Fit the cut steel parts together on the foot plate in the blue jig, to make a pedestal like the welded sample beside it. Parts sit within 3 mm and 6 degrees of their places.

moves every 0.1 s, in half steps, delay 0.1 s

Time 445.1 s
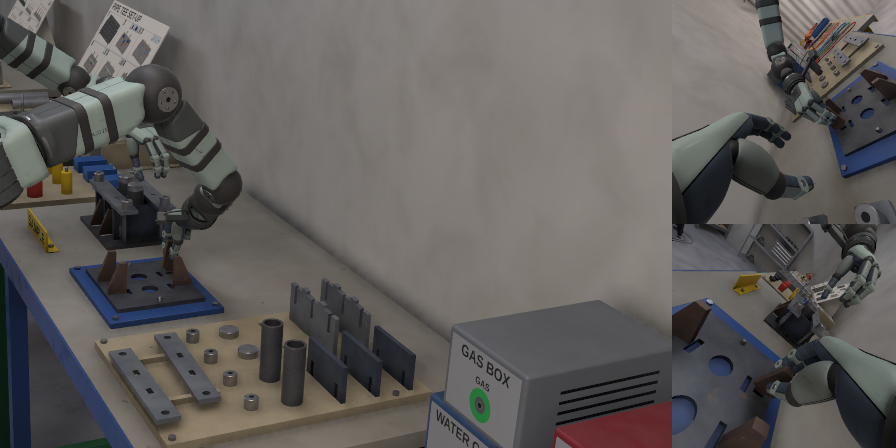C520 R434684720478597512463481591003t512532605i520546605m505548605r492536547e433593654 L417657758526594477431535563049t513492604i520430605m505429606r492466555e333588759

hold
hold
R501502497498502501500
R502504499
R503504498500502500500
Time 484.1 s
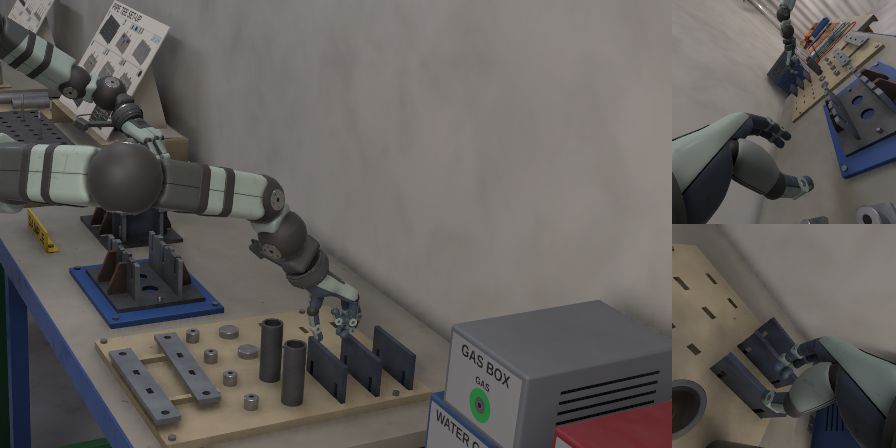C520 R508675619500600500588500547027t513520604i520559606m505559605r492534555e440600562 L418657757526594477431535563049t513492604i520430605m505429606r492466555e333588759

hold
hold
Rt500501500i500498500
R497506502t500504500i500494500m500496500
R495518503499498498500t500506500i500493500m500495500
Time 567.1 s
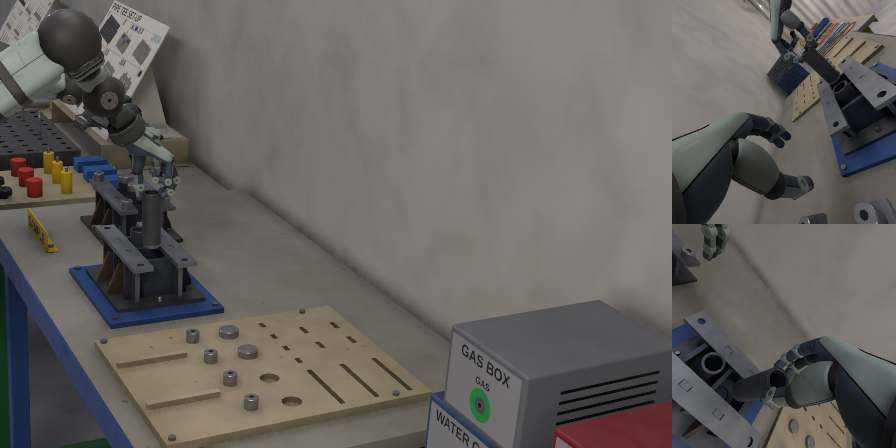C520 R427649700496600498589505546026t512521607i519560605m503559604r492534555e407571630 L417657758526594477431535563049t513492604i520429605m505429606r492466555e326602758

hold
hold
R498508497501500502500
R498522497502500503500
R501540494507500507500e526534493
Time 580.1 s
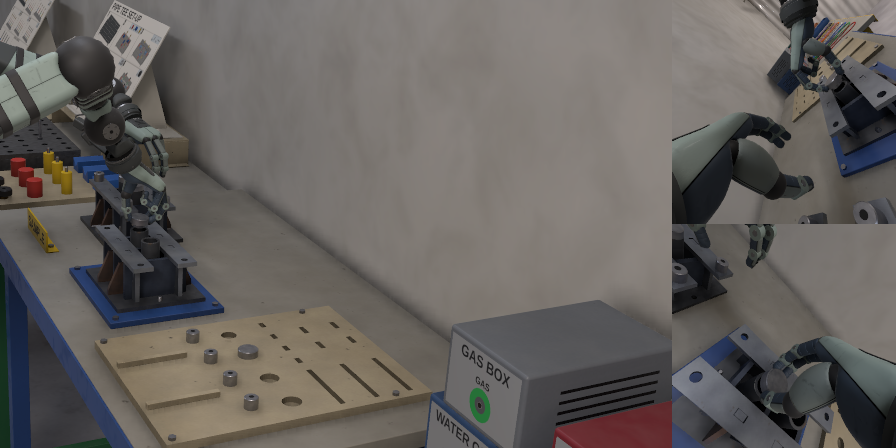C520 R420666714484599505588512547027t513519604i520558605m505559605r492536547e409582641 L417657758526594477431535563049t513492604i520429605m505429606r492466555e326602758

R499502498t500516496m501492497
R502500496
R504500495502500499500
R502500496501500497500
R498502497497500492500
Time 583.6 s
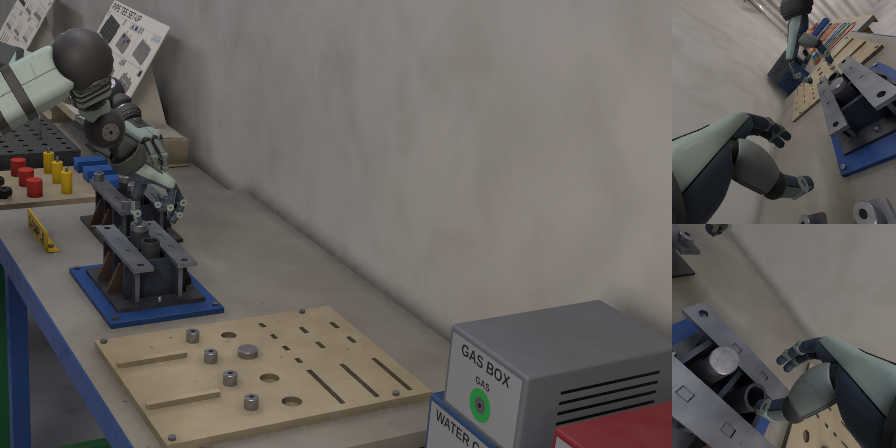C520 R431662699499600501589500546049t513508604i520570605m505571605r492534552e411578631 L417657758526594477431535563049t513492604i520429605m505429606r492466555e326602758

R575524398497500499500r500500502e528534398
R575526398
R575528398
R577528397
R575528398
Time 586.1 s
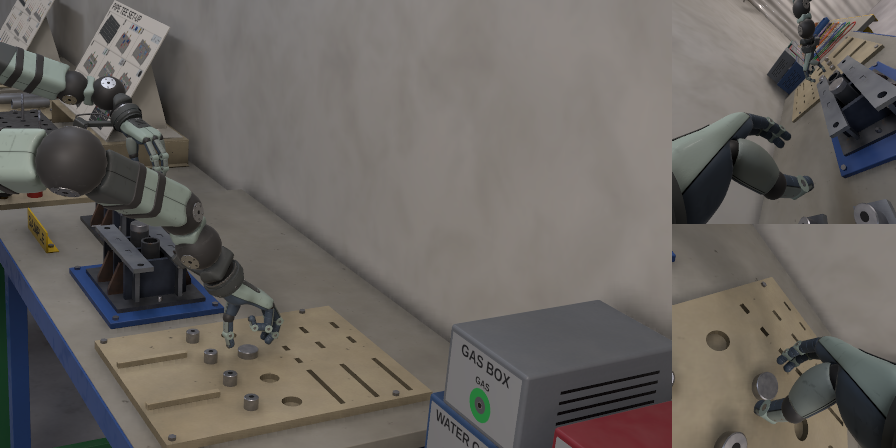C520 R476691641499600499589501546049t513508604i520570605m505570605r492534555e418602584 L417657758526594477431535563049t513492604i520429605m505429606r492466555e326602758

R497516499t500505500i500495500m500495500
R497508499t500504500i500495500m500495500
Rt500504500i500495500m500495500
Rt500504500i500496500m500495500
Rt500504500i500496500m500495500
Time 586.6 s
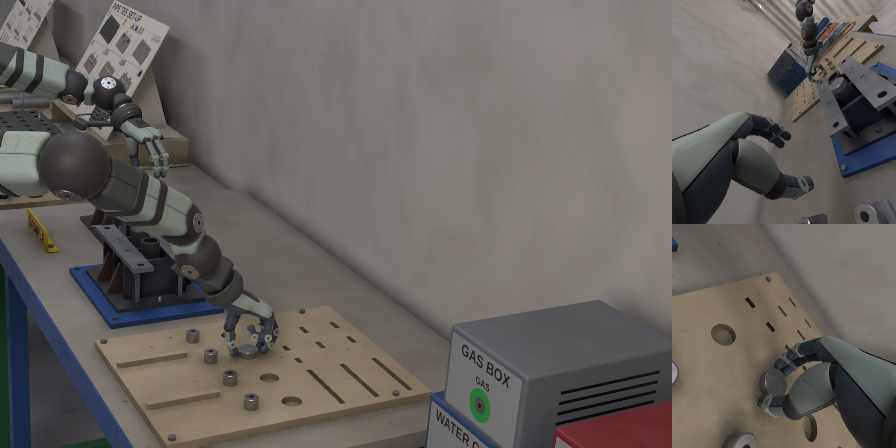C520 R476694641499600499589501546035t513515604i520562605m505563605r492534555e418603585 L417657758526594477431535563049t513492604i520429605m505429606r492466555e326602758

Rt500504500i500496500m500495500
Rt500501500i500501500m500499500
Rt500507499i500498500m500497499r500500499
R497496499t501514497i499495499m500494498r500500497
R496478500t501518495i499492498m500492496
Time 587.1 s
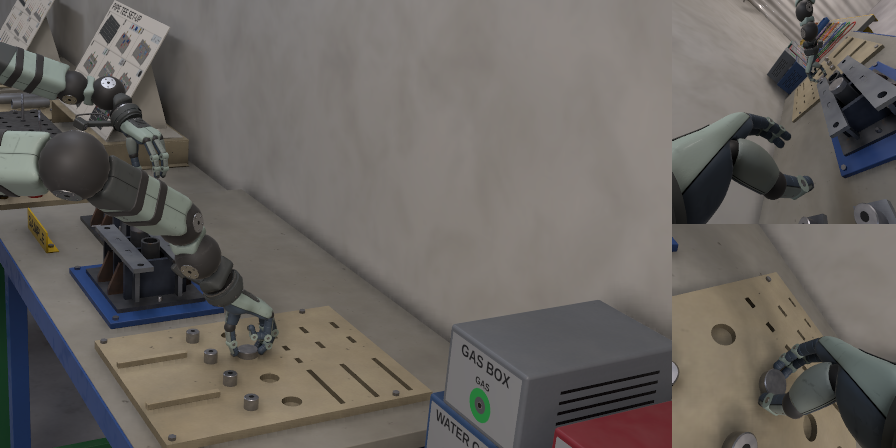C520 R476694641499600499589501546030t513517605i520559605m505559606r492534555e418603585 L417657758526594477431535563049t513492604i520429605m505429606r492466555e326602758

R492456505
R479438523t501517496i499491498m500489497r500500498
R465428541501500502500r500500498
R448428561502500506500r500500498
R437436573502500506500m500490496r500500498
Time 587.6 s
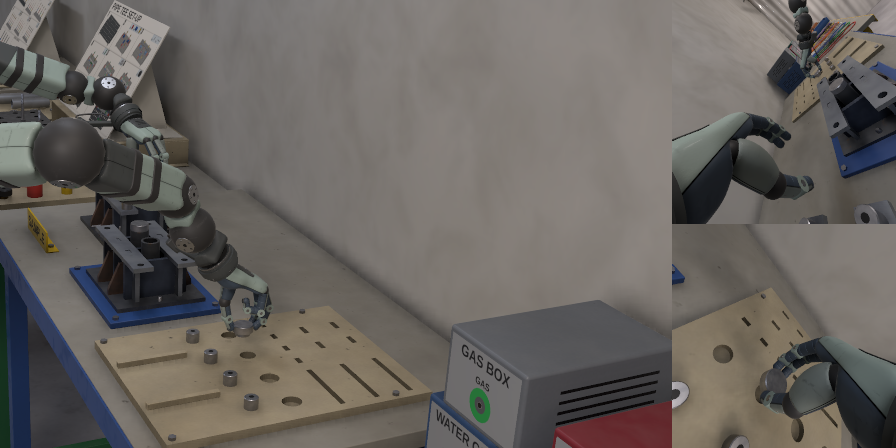C520 R472683646499600500589501546027t513519604i520558605m505558606r492534551e417597584 L417657757526594477431535563049t513492604i520429605m505429606r492466555e326602758

R431446581502500506500e507466548
R429452582502500506500t501518495r500500498
R427456584503500508500
R426456585503500508500
R427458586502500506500r500501499
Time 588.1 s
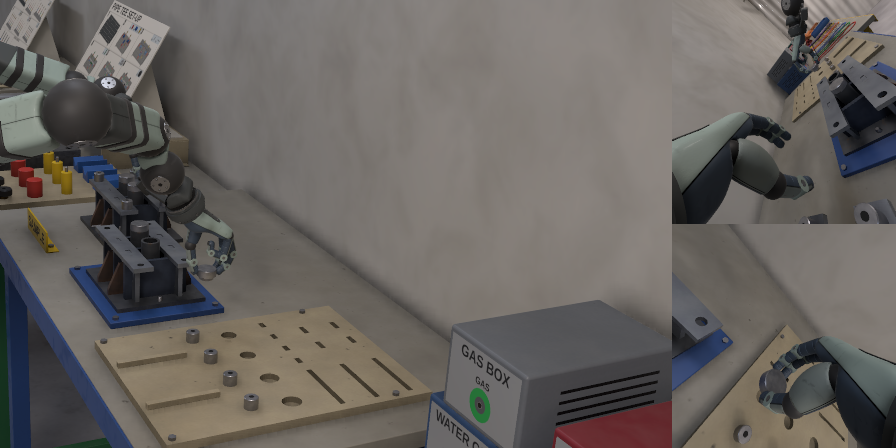C520 R454669667493600502588505546027t513518604i520557605m505558605r492534549e417587596 L417657758526594477431535563049t513492604i520429605m505429606r492466555e326602758

R427460586502500506500
R427464586503500508500e489476580
R427474584503500508500e488486578
R435496574503500505500r499501499
R449516558503500505500
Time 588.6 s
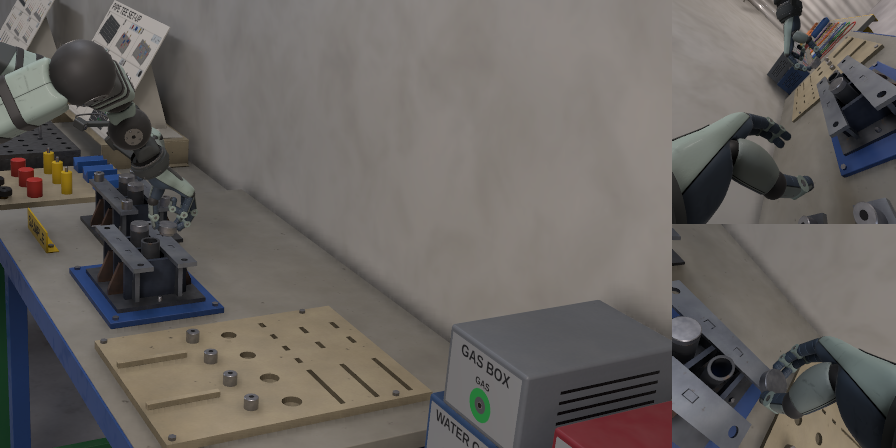C520 R435659691486599504588510546027t513518604i520558605m505558605r492535548e414578617 L417657758526594477431535563049t513492604i520429605m505429606r492466555e326602758

R470528535
R487530513
R496520500
hold
hold
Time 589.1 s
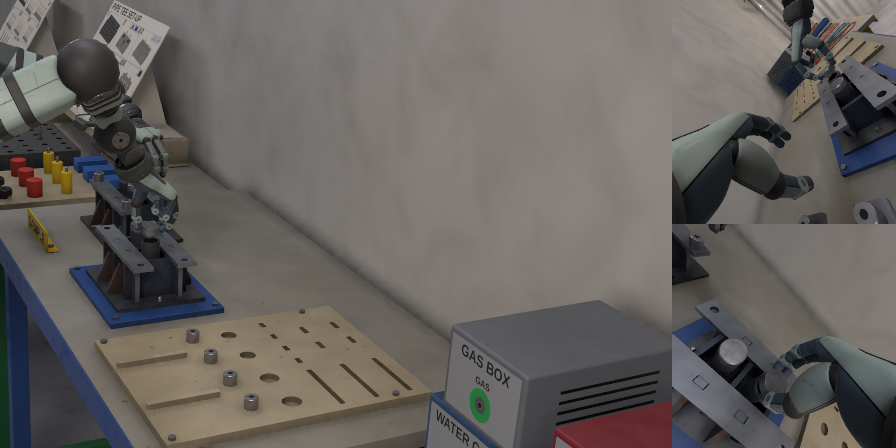C520 R427665700484599505588512546027t513518604i520558605m505558605r491536547e414581627 L417657758526594477431535563049t513492604i520429605m505429606r492466555e326602758

hold
hold
hold
R501498497
R501498494
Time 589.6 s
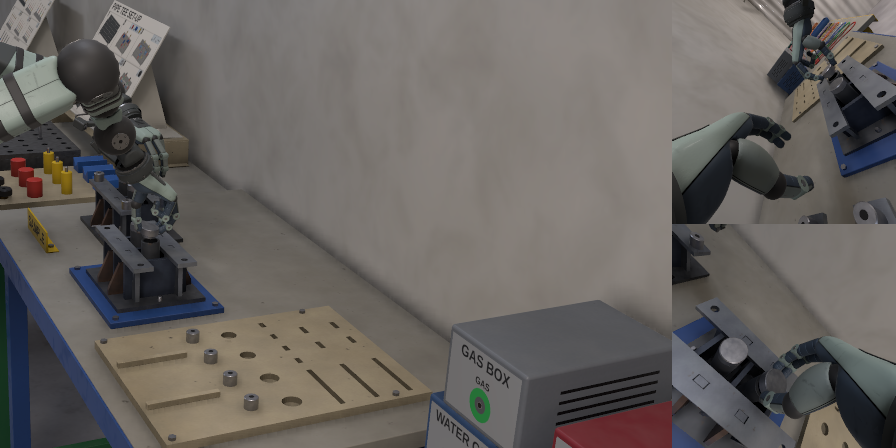C520 R427665700484599505588512546027t513518604i520558605m505558605r491536547e414581627 L417657758526594477431535563049t513492604i520429605m505429606r492466555e326602758

hold
hold
hold
hold
hold
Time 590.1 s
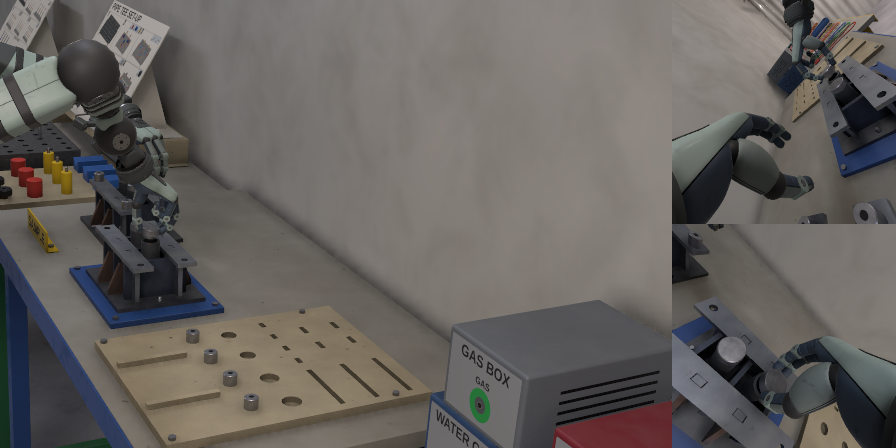C520 R428665700484599505588512546027t513518604i520558605m505558605r491536547e414581627 L417657758526594477431535563049t513492604i520429605m505429606r492466555e326602758

hold
R498504501
R498510501500502500500
R500508500
hold
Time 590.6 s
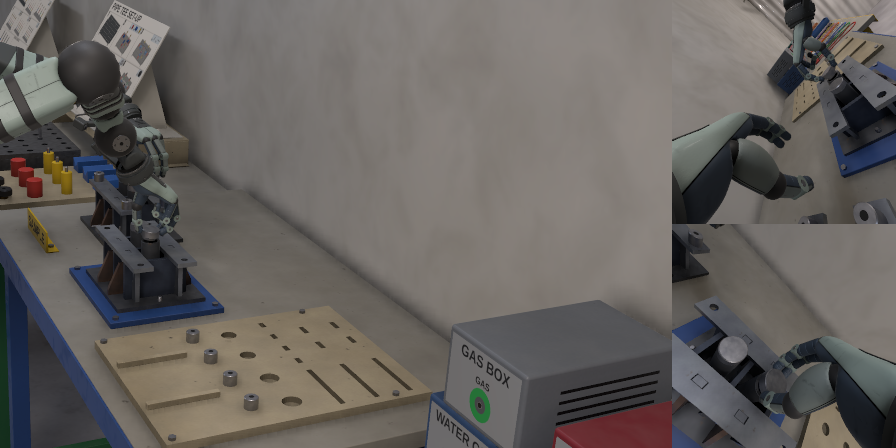C520 R428666700484599505588512546027t513518604i520558605m505558605r491536547e414581628 L417657758526594477431535563049t513492604i520429605m505429606r492466555e326602758

R502500496
R504500495
R502502496498500497500
R497502499497500492500
R491504501496500486500
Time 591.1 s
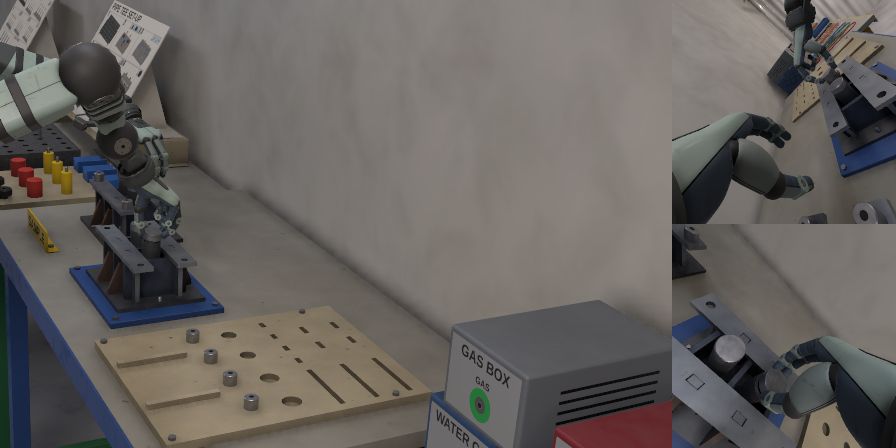C520 R429667700485599505588511546027t513518604i520558605m505558605r491536547e414582628 L417657758526594477431535563049t513492604i520429605m505429606r492466555e326602758

R491504501494500480500
R493504500493500481500
R494504499496500486500
hold
hold
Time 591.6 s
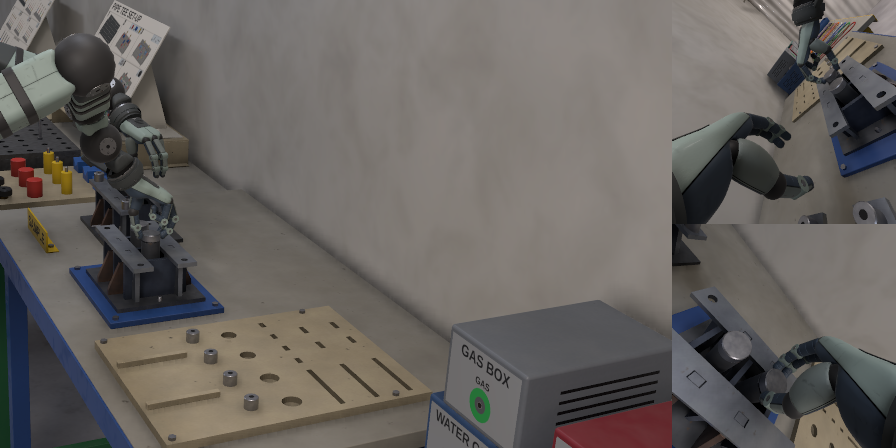C520 R428668700500600500589500546027t513518604i520557605m505558605r491536547e411580635 L417657758526594477431535563049t513492604i520429605m505429606r492466555e326602758

hold
R499506498499500503500
R501510497500500504500
R501510497
R501510497
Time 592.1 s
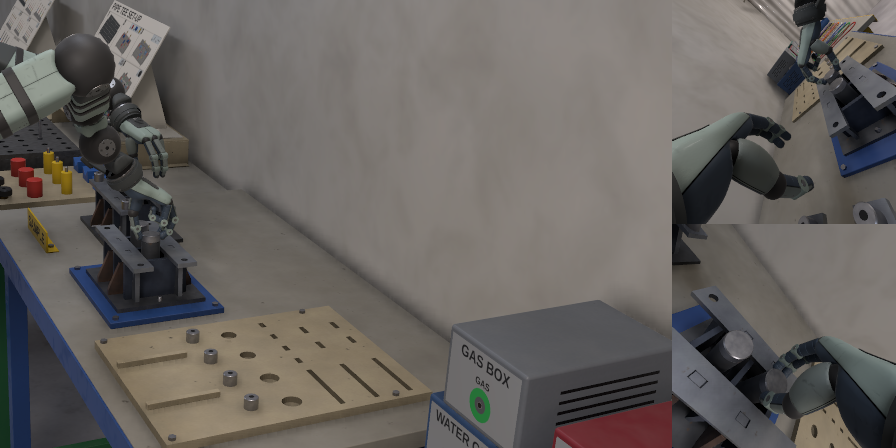C520 R428669700499600501589501546027t513518604i520557605m505558605r491536547e411580635 L417657758526594477431535563049t513492604i520429605m505429606r492466555e326602758

R498506497
R498500497
hold
hold
hold
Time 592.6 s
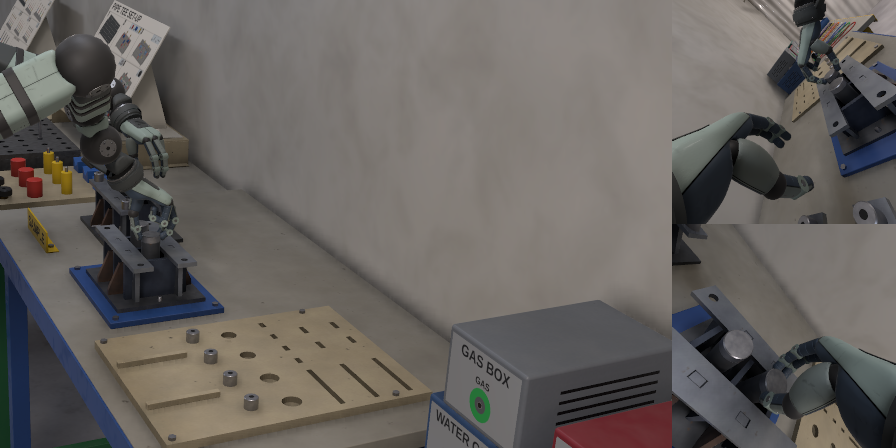C520 R428669700499600501589501546027t513518604i520557605m505558605r491536547e411580635 L417657758526594477431535563049t513492604i520429605m505429606r492466555e326602758

hold
R499500498t500514497i499495499m499494498
Rt500505500i500498500m500498500
R498498497t500499500i500501500m501500500
Rm501500500
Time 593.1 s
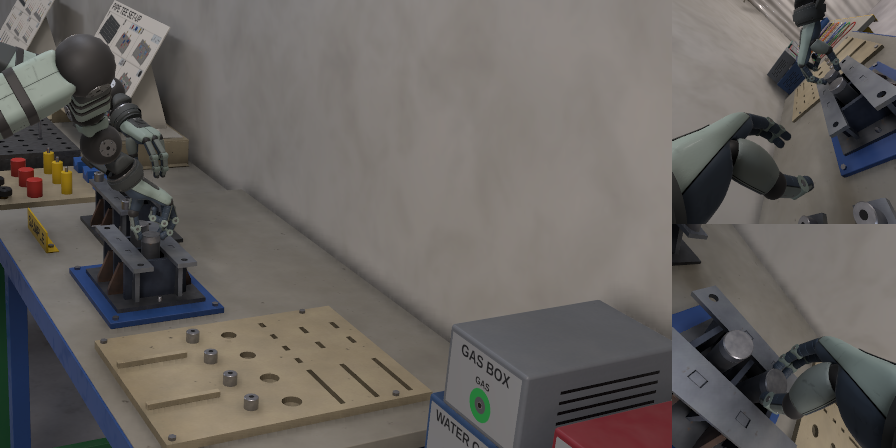C520 R428669700499600501589501546027t513518604i520557605m505558605r491536547e411580635 L417657758526594477431535563049t513492604i520429605m505429606r492466555e326602758

Rt500499500i500501500m500501500
R501496497i500501500
R502480492t500497500i500503500m500503500
R507466481t500496500i500504500m500504500
R520470452i500504500r500500501e512490448
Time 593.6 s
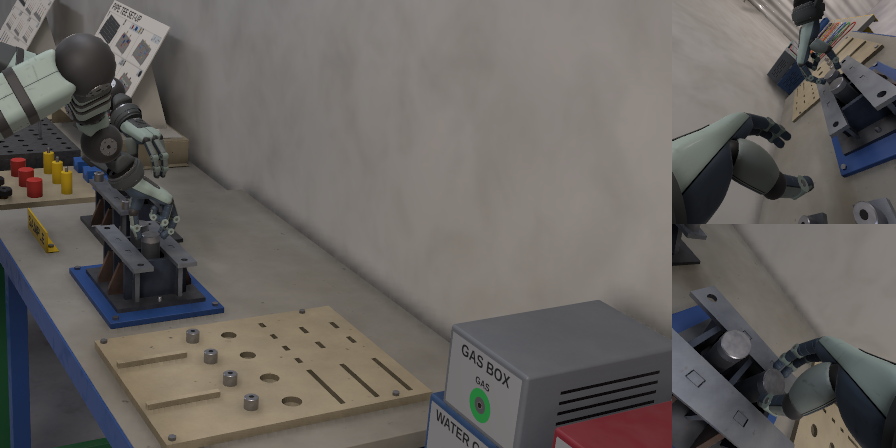C520 R428667700498600501589501546032t513515605i520560605m505560605r491536547e411579634 L417657758526594477431535563049t513492604i520429605m505429606r492466555e326602758

R535482424t500499500i500503500m500503500r500499504e521500421
R546502405499500498500t500501500e525512404
R551520397r501499505
R553534396r501499504
R549540398t499501500r500499504
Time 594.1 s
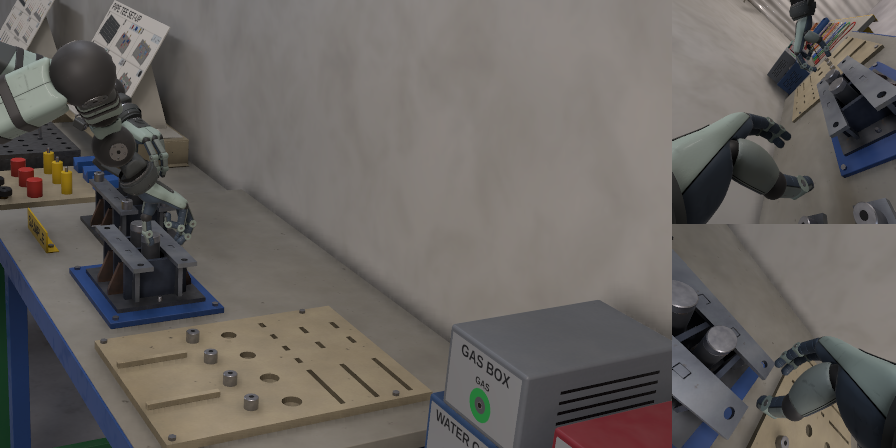C520 R438665680499600500589501546039t513513605i520564605m506564605r491535551e415580612 L417657758526594477431535563049t513492604i520429605m505429606r492466555e326602758

R547546402499498498500
R544554408r500500502
R536560425
R527562445
R514554470e504540481
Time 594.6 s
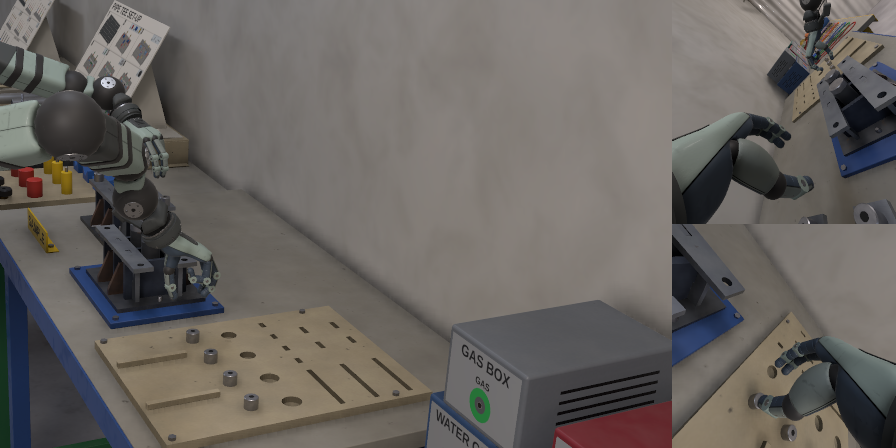C520 R450679655499600500589501546038t512514605i520564605m506565605r492534555e417592587 L417657758526594477431535563049t513492604i520429605m505429606r492466555e326602758

R504540488
R499520498
hold
hold
hold
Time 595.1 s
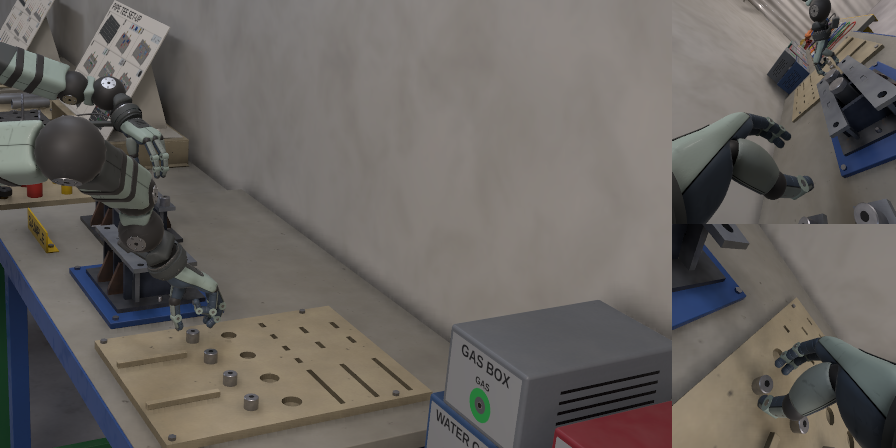C520 R452689651499600499589501546038t512514605i520564605m506565605r492534556e417598585 L417657758526594477431535563049t513492604i520429605m505429606r492466555e326602758

R497498499
hold
R496498500
hold
hold
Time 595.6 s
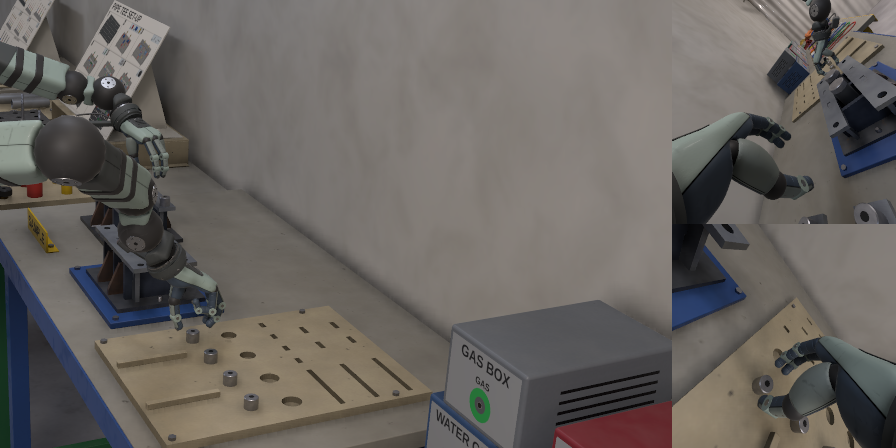C520 R452689651499600499589501546038t512514605i520564605m506565605r492534556e417598585 L417657758526594477431535563049t513492604i520429605m505429606r492466555e326602758

hold
R498510501t500504500i500496500m500496500
R498520501t500505500i500495500m500495500
R497522499t500505500i500494500m500495500
R497520499t500505500i500494500m500495500
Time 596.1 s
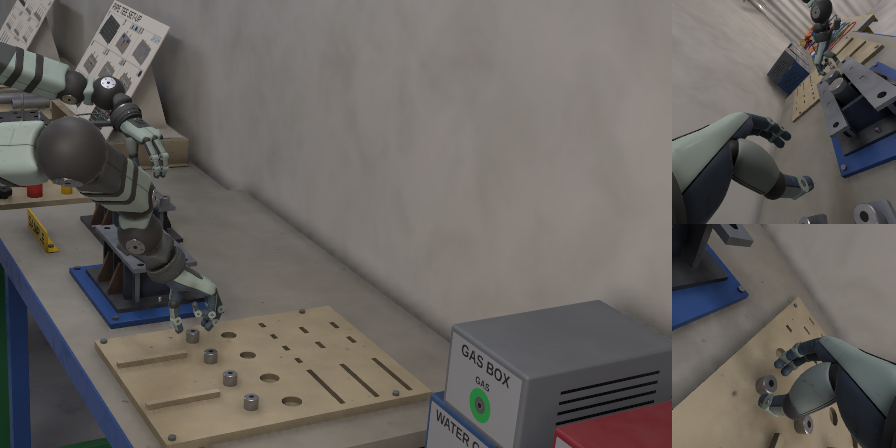C520 R452691651499600499589501546032t512517605i520561605m506562605r492534556e418599586 L417657758526594477431535563049t513492604i520429605m505429606r492466555e326602758

Rt500504500i500494500m500495500
R497502499t500504500i500494500m500495500
Rt500505500i500494500m500494500
Rt500505500i500494500m500494500
Rt500500499i500497500m500494500
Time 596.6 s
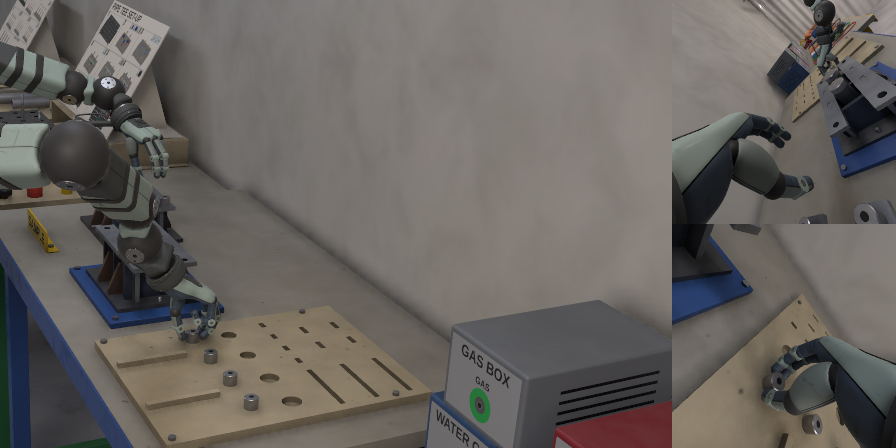C520 R452694651500600499589501546019t513522605i520553606m506555606r492534556e418600586 L417657758526594477431535563049t513492604i520429605m505429606r492466555e326602758

Rt500504499i499497499m500498499
Rt501510497i498496498m499497497r500500498
R496496498t501515496i498494498m499496497
R496476498r500500497
R497450502i499493498m500494498
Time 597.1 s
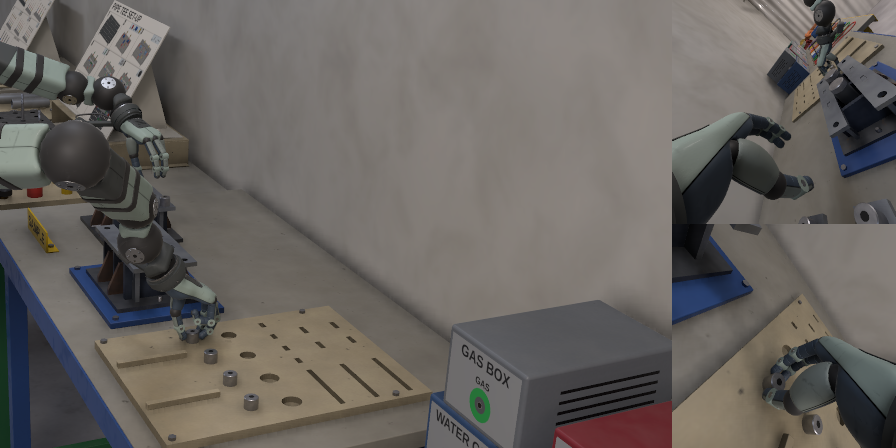C520 R452694651499600499589501546016t512524604i520551605m505553605r492534554e418600586 L417657758526594477431535563049t513492604i520429605m505429606r492466555e326602758

R492426517r500500498
R483414537501498502500r500500498
R472418568502496503500t502514496i499492497m500493497r500500498
R463432594503494508500r500500498
R458446609503494508500r500500498e506460593
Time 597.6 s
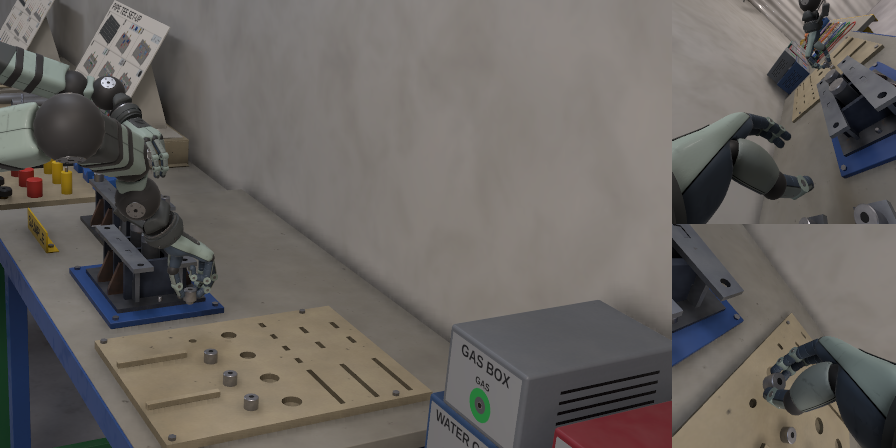C520 R450677657499600501588501547015t512524604i520551606m505553605r492534551e417590590 L417657758526594477431535563049t513492604i520429605m505429606r492466555e326602758

R457454612503494508500r500500498e501468596
R456460610503494508500e495474598
R454462611504492510500e491480598
R454462611505492508500r500501499e487486596
R455462613504492507500e481490594
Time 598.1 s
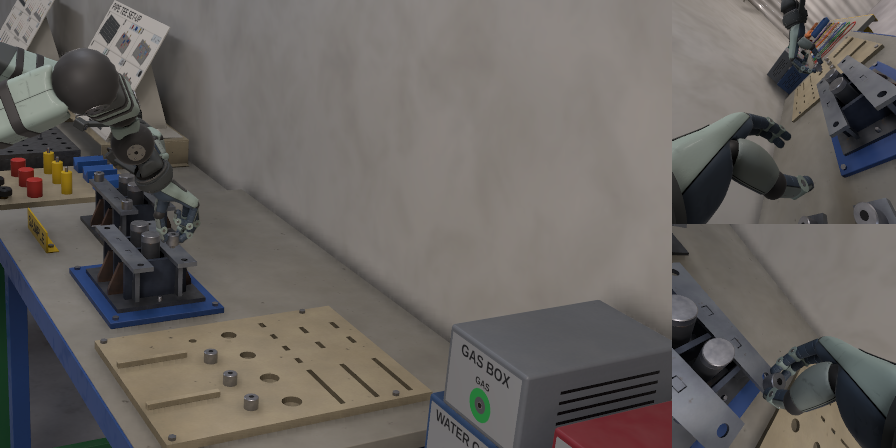C520 R438663690490599503584507553015t512524604i520551605m505553605r492534549e416581615 L417657758526594477431535563049t513492604i520429605m505429606r492466555e326602758

R455466613504492507500
R455468613505494508500
R455480613505494508500r500501499
R457500608504494507500
R471536577503494505500
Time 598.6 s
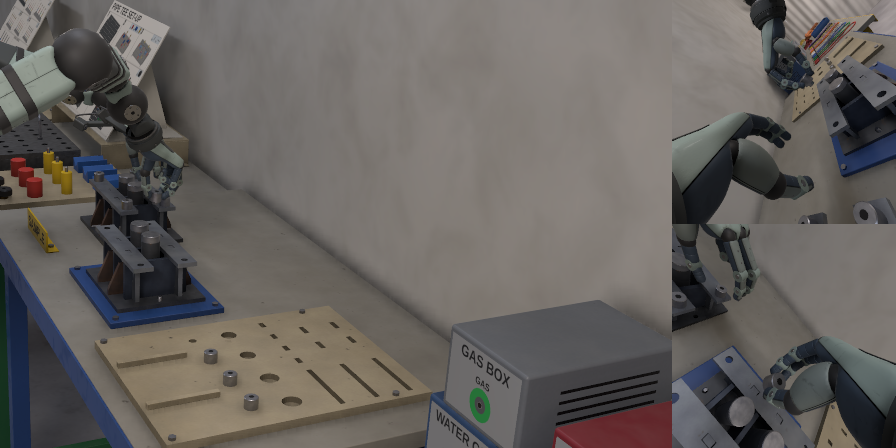C520 R426655722482598506580511559015t512524604i520551605m505553605r492535548e408579640 L417657758526594477431535563049t513492604i520429605m505429606r492466555e326602758

R484564543502496503500
R496564512
R499546498
R500522496
R500506496
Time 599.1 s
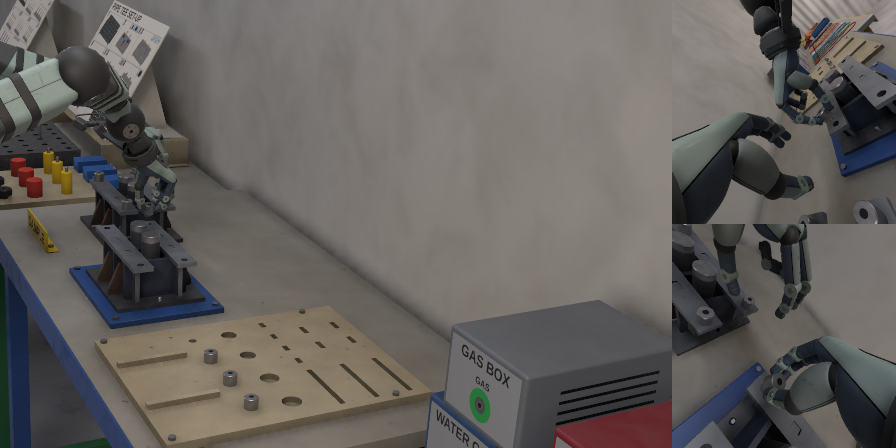C520 R422668734479598506578513561015t512524604i520551605m505553605r492536547e405588652 L417657758526594477431535563049t513492604i520429605m505429606r492466555e326602758

hold
hold
hold
hold
R500498496
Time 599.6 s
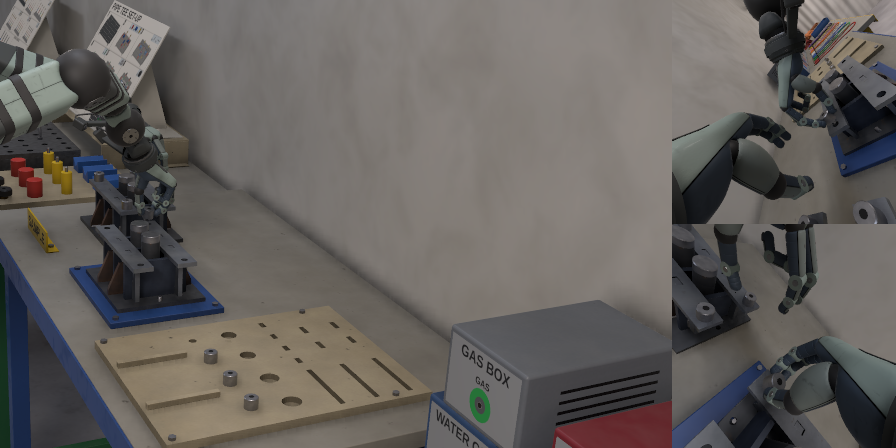C520 R422669734479598507578512561015t512524604i520551605m505553605r492536547e406589652 L417657758526594477431535563049t513492604i520429605m505429606r492466555e326602758

R500498493
hold
hold
hold
hold
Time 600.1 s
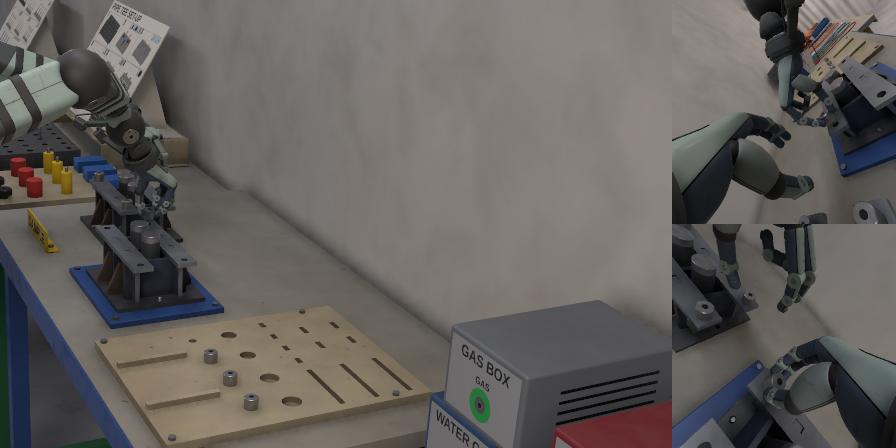C520 R422669733479598507578512561015t512524604i520551605m505553605r492536547e406589652 L417657758526594477431535563049t513492604i520429605m505429606r492466555e326602758

hold
hold
R499504498501502502500
R498508501
R498508501
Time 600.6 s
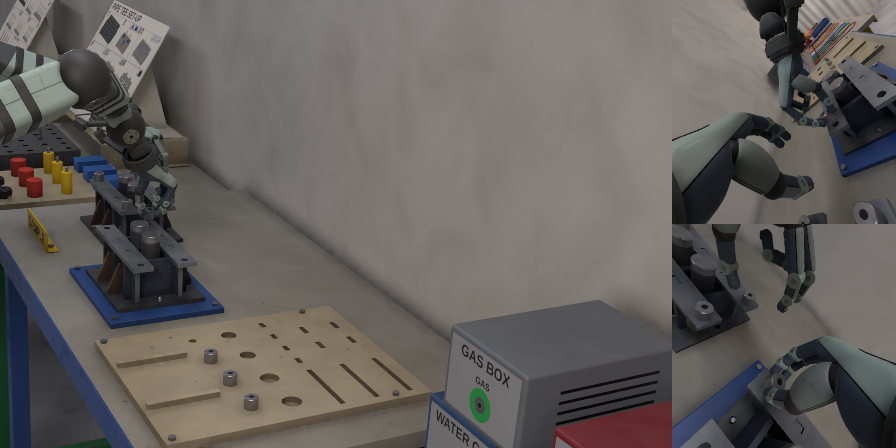C520 R422670733479598507578513561015t512524604i520551605m505553605r492536547e406589652 L417657758526594477431535563049t513492604i520429605m505429606r492466555e326602758

R499504498
R502500496
R506498494501502497500
R503500493498502494500
R498502497496500490500
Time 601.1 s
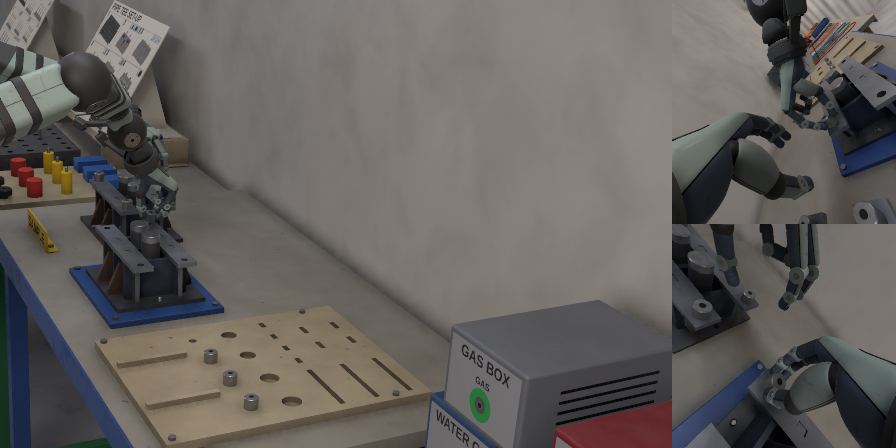C520 R423671734479598507579512560015t512524604i520551605m505552605r492536547e406590653 L417657758526594477431535563049t513492604i520429605m505429606r492466555e326602758

R493504500495500482500
R488506500493500474500e475504532
R490504499492500476500
R493502500494500483500
hold
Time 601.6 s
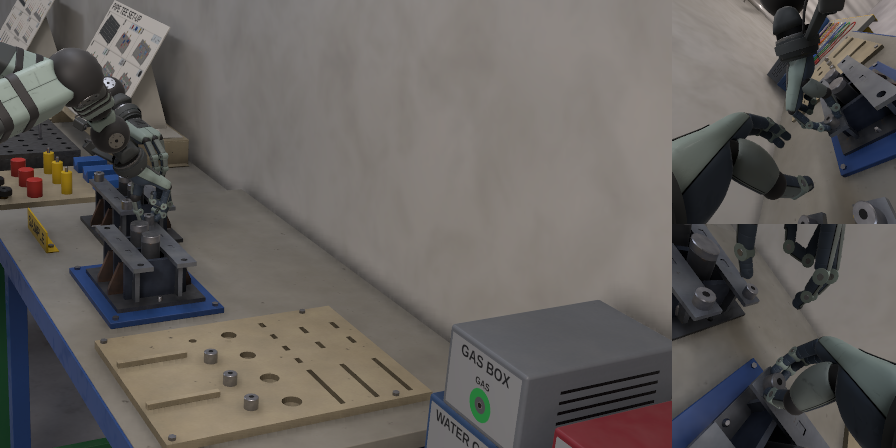C520 R422672734496600502580502560015t512524604i520551605m505552605r492536547e401590658 L417657758526594477431535563049t513492604i520429605m505429606r492466555e326602758

hold
hold
hold
hold
hold
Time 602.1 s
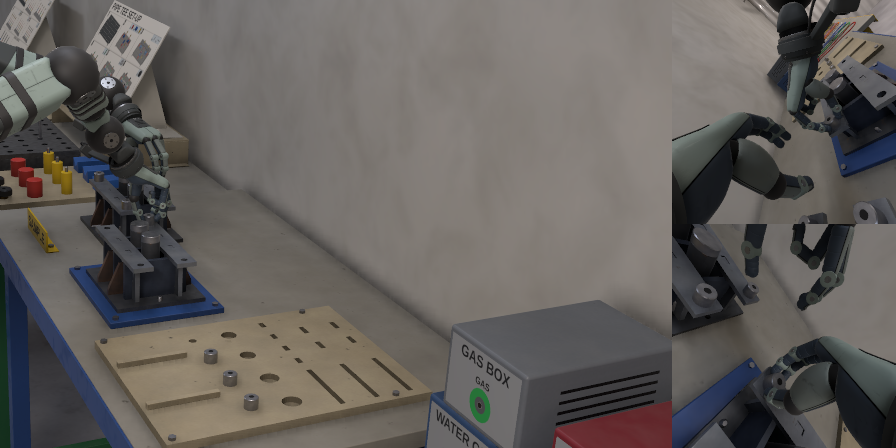C520 R421672734500600501580500560015t512524604i520551605m505552605r492536547e400590659 L417657758526594477431535563049t513492604i520429605m505429606r492466555e326602758

R498500497
Rt503514496
hold
R498500497
hold
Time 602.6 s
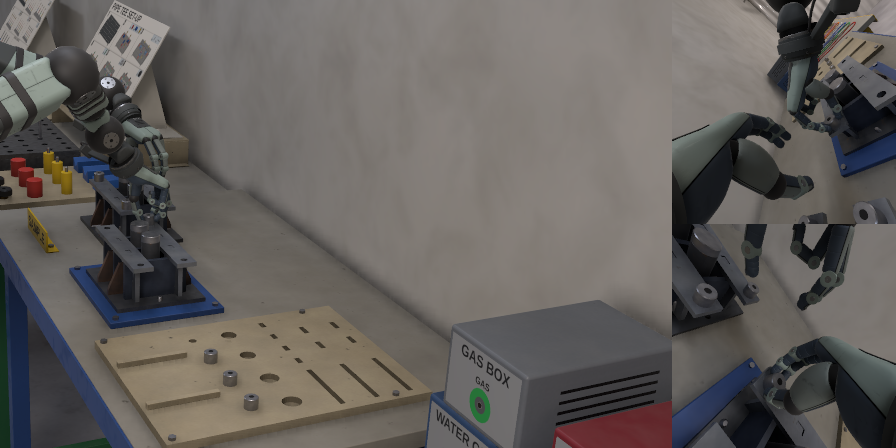C520 R421672734500600501580500560015t512524604i520551605m505552605r492536547e400590659 L417657758526594477431535563049t513492604i520429605m505429606r492466555e326602758

R498500497
Rt501507498i499496499m500497499
R498498497t499500500i500499500m500499500
Rt500499500i500501500m500501500
hold
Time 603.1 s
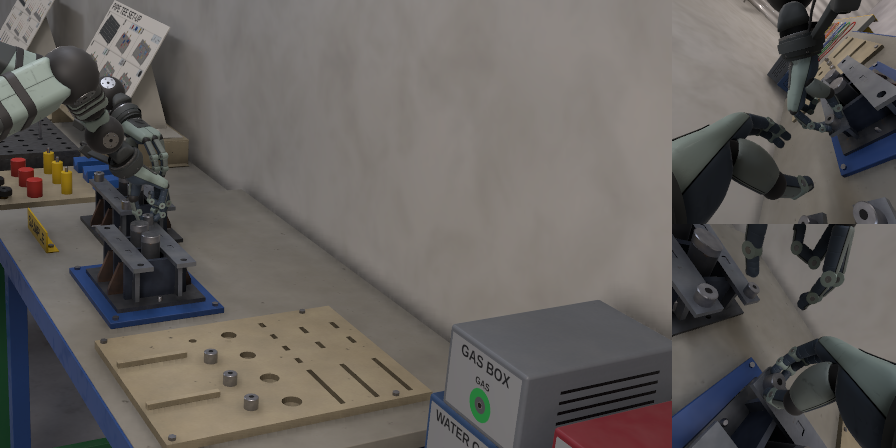C520 R421672734500600501580500560016t512523604i520551605m505553605r492536547e400589659 L417657758526594477431535563049t513492604i520429605m505429606r492466555e326602758

Rt501500500i500501500m500501500
R499496498t500499500i500501500m500501500
R499486498t500495500i500506500m500506500
R500468496t500492500i500511500m500510500r500499504
R504452481t500492500i499511500m500510500r500498505
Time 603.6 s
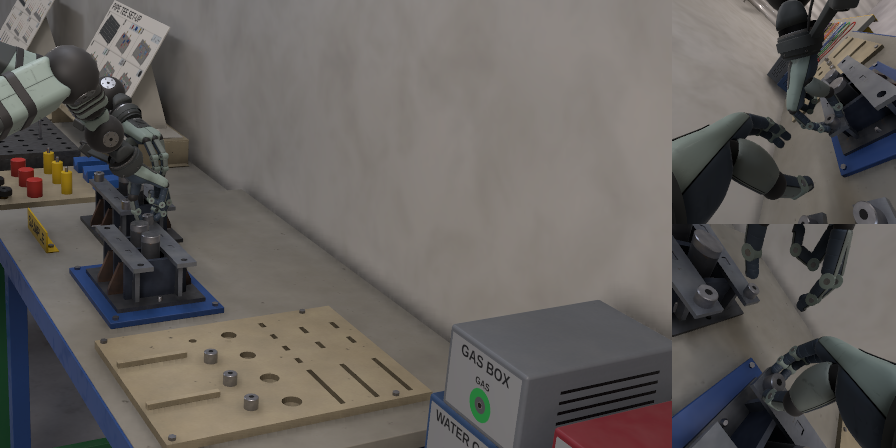C520 R421671734500600501580500560021t512521604i521554605m505556605r492536547e400589659 L417657758526594477431535563049t513492604i520429605m505429606r492466555e326602758

R514440455499502498500t500495500m500506500r500498506
R529450425r500499505
R540476399500504500500
R546500386501506502500r500500502
R547512383500506500500e546500405
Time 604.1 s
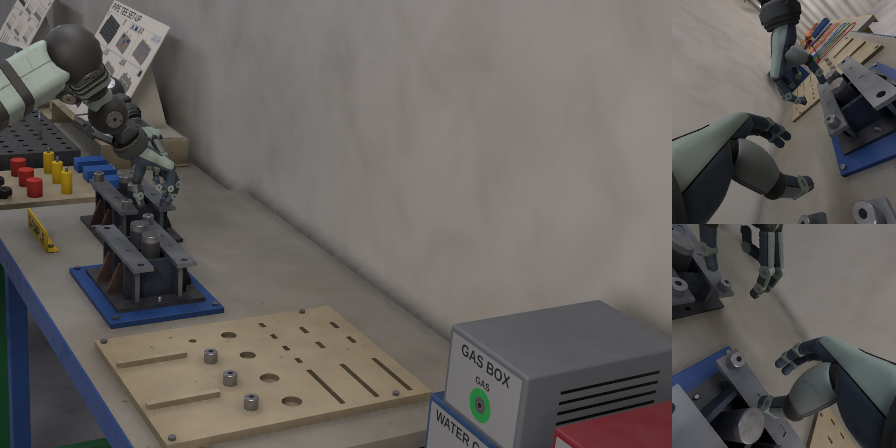C520 R427660720500600500581499558038t512514604i520564606m505565605r492534554e405579645 L417657758526594477431535563049t513492604i520429605m505429606r492466555e326602758

R545518384500506500500e541508403
R544520385500506500500e533512402
R542520386500506500500e527516400
R544522385e519520396
R546522386498504501500e512526395
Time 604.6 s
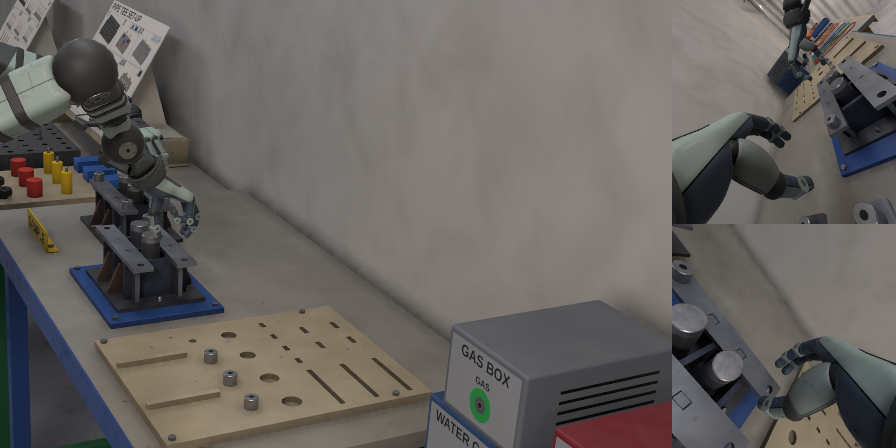C520 R439665688500600501584500554039t512513604i520564606m505565605r492534555e415580617 L417657758526594477431535563049t513492604i520429605m505429606r492466555e326602758

R545522384498506501500e505534395
R545520387499506498500
R545522387499506498500
R543528388500506500500
R542534391500506500500
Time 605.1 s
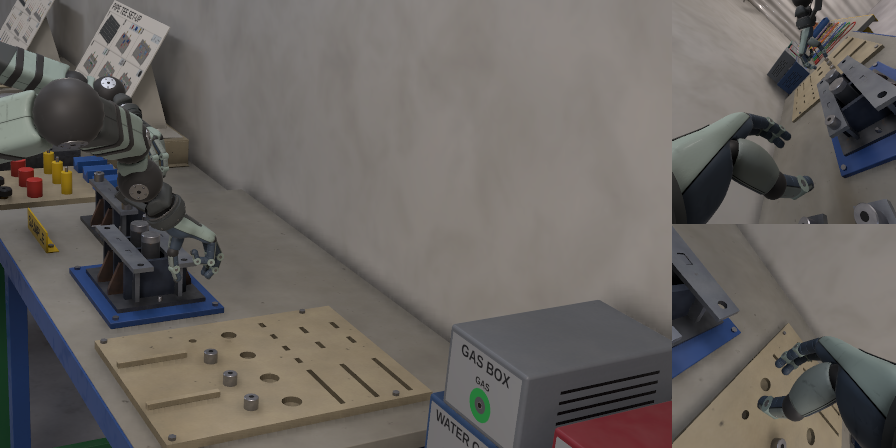C520 R452672658500600500587500550039t512513604i520564606m505565605r492534555e415588587 L417657758526594477431535563049t513492604i520429605m505429606r492466555e326602758

R537544401
R531554421499504498500
R519554448
R507546474
R500530493
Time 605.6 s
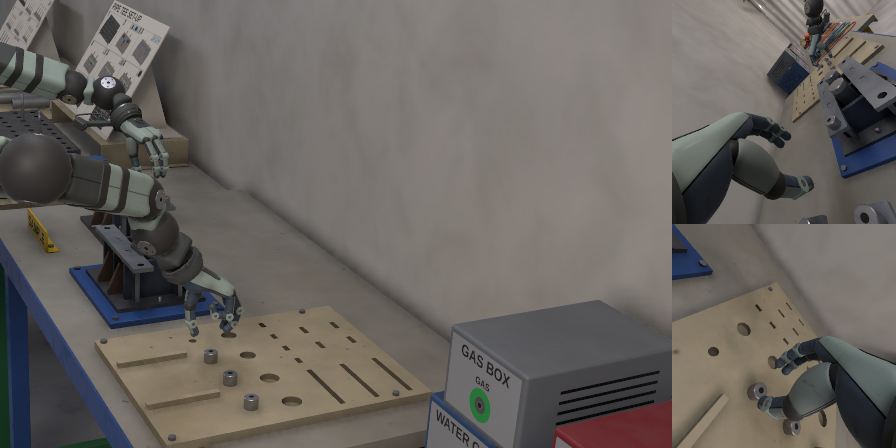C520 R461685634500600500589500546039t512513604i520564606m505565605r492534555e410601569 L417657757526594477431535563049t513492604i520429605m505429606r492466555e326602758

R497512499500500500500
hold
hold
hold
hold
